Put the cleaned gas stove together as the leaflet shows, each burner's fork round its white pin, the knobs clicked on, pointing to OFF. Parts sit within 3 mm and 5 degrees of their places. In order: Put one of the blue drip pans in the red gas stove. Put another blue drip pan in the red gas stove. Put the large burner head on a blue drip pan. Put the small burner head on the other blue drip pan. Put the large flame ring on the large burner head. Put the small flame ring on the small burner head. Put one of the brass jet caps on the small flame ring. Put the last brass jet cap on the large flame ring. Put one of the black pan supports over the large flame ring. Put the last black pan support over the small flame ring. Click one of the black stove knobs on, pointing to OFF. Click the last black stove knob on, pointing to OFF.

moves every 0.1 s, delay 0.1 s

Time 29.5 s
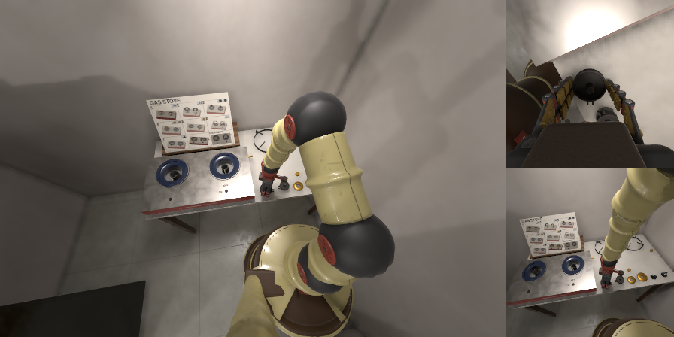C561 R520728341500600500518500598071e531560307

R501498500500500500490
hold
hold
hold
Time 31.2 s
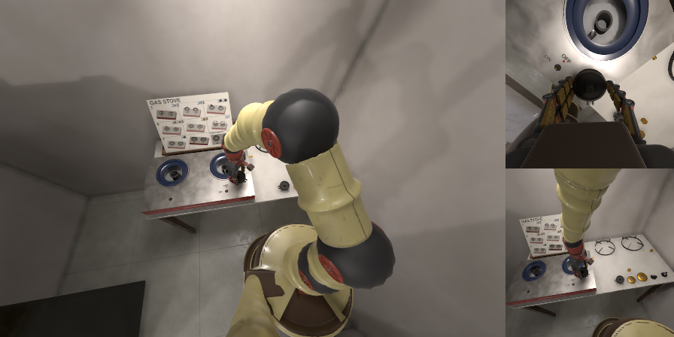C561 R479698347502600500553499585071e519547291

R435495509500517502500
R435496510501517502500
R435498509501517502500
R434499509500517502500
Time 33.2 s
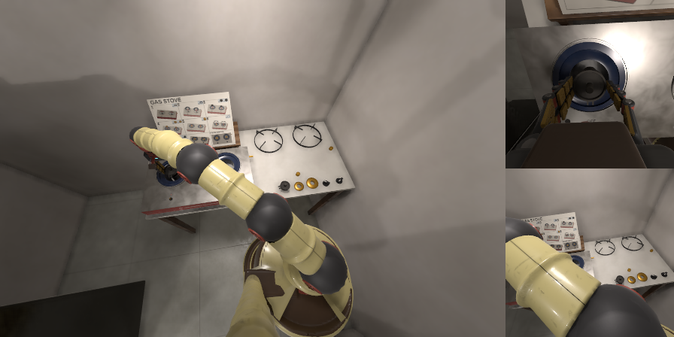C561 R387706361500600500599500516071e467595304

R501503498
R501504499
R502507499
R502509499
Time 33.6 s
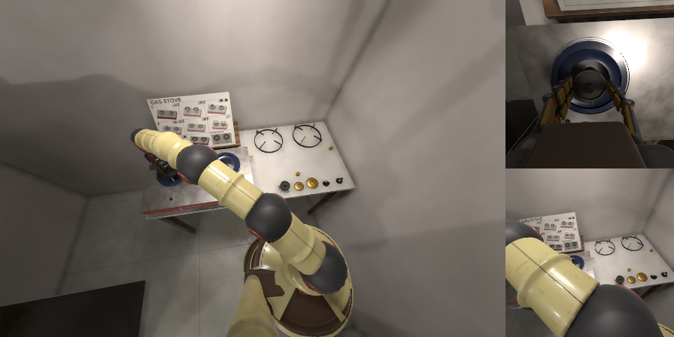C561 R387709361500600500599500516071e467597305

R501510499
R501508499500500500500
R501505498
R501501499
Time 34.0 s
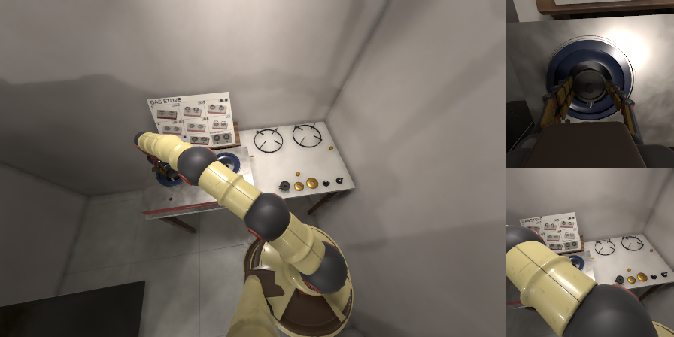C561 R387715361500600500599500516071e466600305

hold
R502499499
hold
hold
R501497499
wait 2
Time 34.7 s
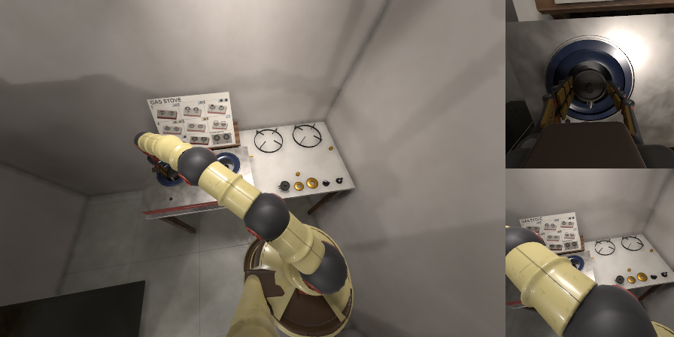C561 R387715361500600500599500516071e465601305

hold
R502498499500500500510
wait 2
R501498498
hold
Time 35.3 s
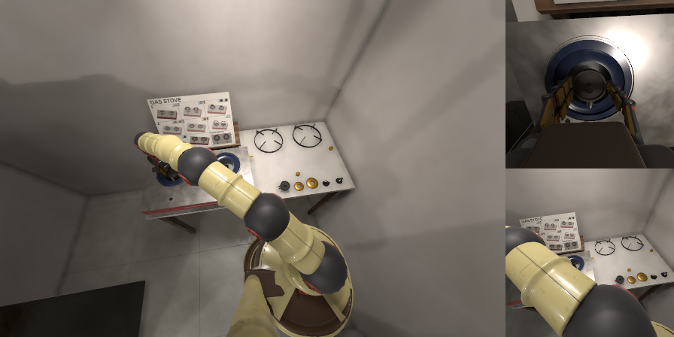C561 R387715361501600500599499516076e466601305

hold
R501496499
R502490499
R505483499500500501490
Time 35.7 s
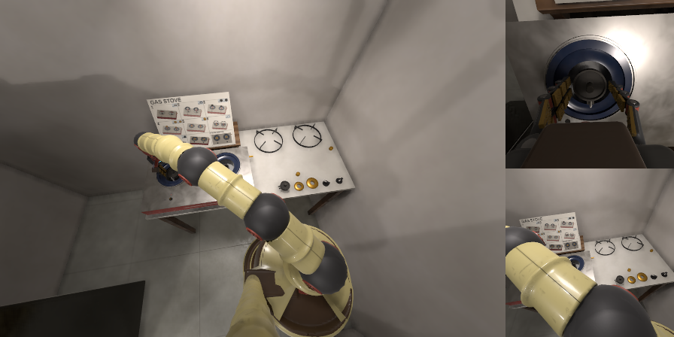C561 R387714361501600500599499516081e465601305

R511474498500501501500
R523472496500504500500
R539477495500507500500
R553485494500509500500
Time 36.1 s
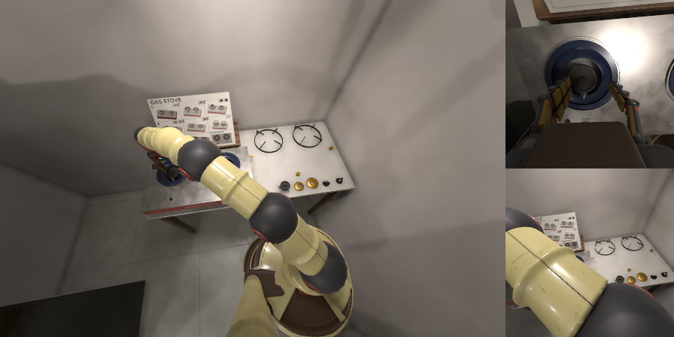C561 R394705360499600500599501512081e470591304

R562492493499511499500
R565496493499512499500
R566499493499512499500
R566499492500511499500
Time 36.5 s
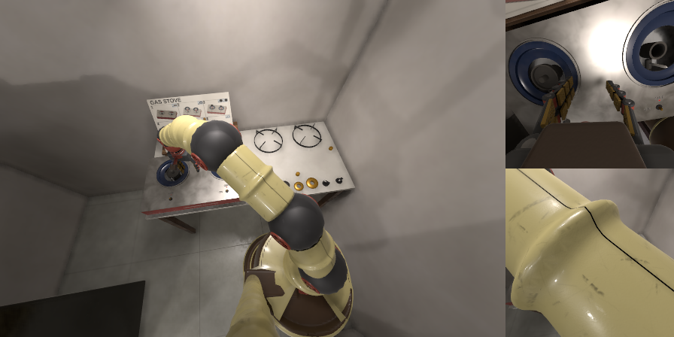C561 R420702358499600500600501495071e484573302

R567500492500511499500
R567499493499512499500
R567500493499512499500
R567500493500512498500
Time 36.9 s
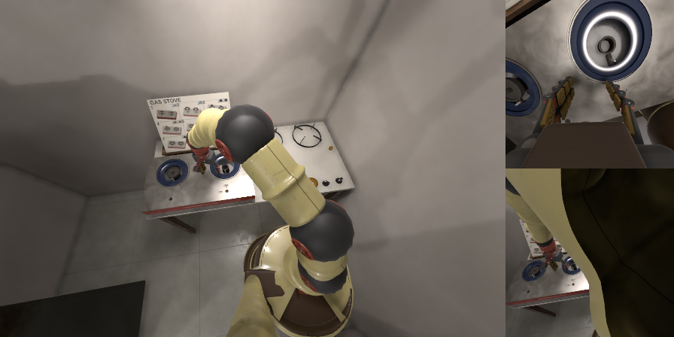C561 R448703355498600500597502477071e499561300

R567500493500512498500
R567501493500511499500
R567502493500511499500
R567503493500512499500
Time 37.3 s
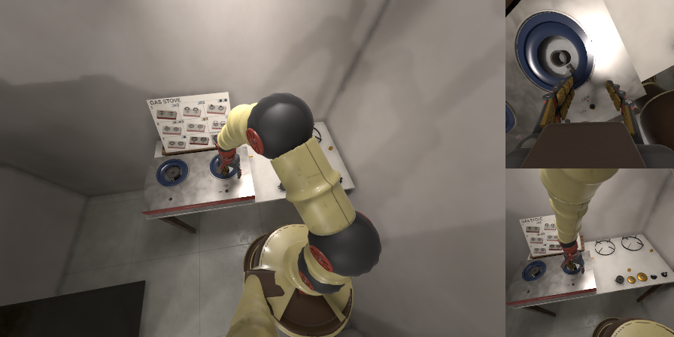C561 R477704352499600500592501461071e513553297

R566504493499512499500
R566505493499512499500
R567507494500512498500
R566509494500511498500
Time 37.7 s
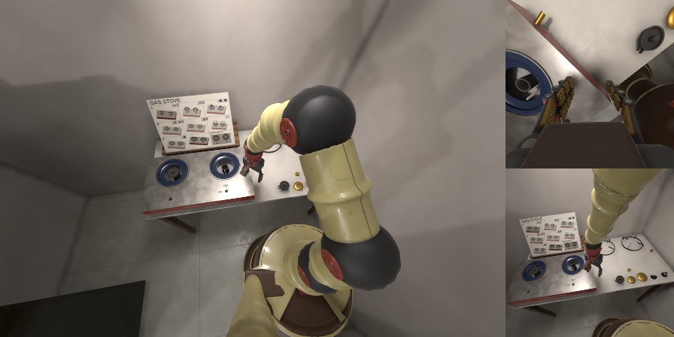C561 R505706349498600500583501444071e527549296

R565512493500511499500
R564514493500511499500
R562515494500511498500
R554513495500509498500
